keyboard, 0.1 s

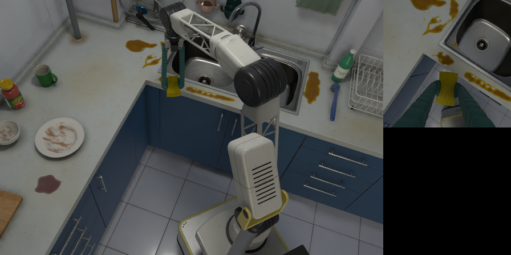R -2 1330 1174, 1 100 1, 99 -2 13, 47. Camera 2258, 6 82 57, 100 -7 0

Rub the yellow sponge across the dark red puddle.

> a18 s16 e1 x3
